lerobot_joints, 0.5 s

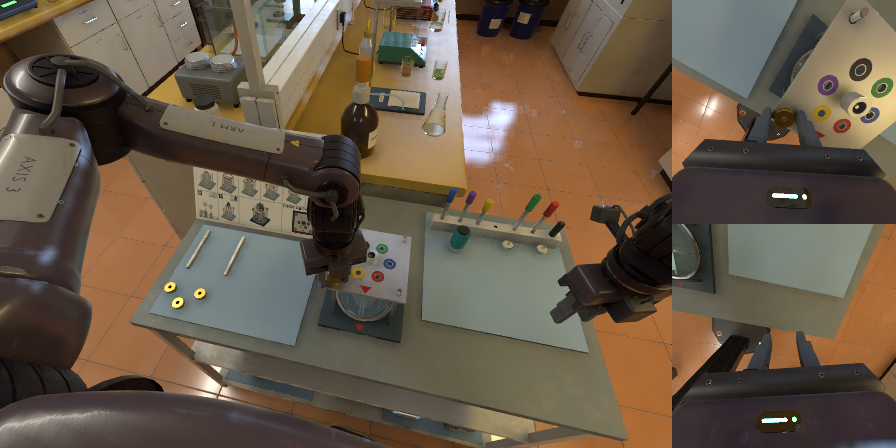R joints 120 59 -124 115 -76 10 122, 431 -280 271, 0 0 -100, 36 -93 0, 34. L joints 97 33 -111 109 -72 0 17, 422 118 191, 0 1 -100, 53 -85 -1, 36. Torso joints 822. Base. Camera 129 21 747, 60 19 -78, 29 -96 0
{"right_j1.pos": 120.0, "right_j2.pos": 58.9, "right_j3.pos": -124.2, "right_j4.pos": 115.2, "right_j5.pos": -76.3, "right_j6.pos": 9.8, "right_j7.pos": 122.1, "right_grip.pos": 31, "left_j1.pos": 96.9, "left_j2.pos": 33.0, "left_j3.pos": -111.3, "left_j4.pos": 109.4, "left_j5.pos": -71.9, "left_j6.pos": -0.4, "left_j7.pos": 17.4, "left_grip.pos": 32, "t1.pos": 822.0, "forward.pos": 0.0, "left.pos": 0.0, "turn_left.pos": 0.0}

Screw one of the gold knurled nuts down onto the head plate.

{"right_j1.pos": 120.2, "right_j2.pos": 58.9, "right_j3.pos": -124.1, "right_j4.pos": 115.2, "right_j5.pos": -76.5, "right_j6.pos": 10.0, "right_j7.pos": 122.1, "right_grip.pos": 31, "left_j1.pos": 95.5, "left_j2.pos": 33.7, "left_j3.pos": -109.4, "left_j4.pos": 109.0, "left_j5.pos": -73.3, "left_j6.pos": -0.8, "left_j7.pos": 69.3, "left_grip.pos": 0, "t1.pos": 821.0, "forward.pos": 0.0, "left.pos": 0.1, "turn_left.pos": 0.0}
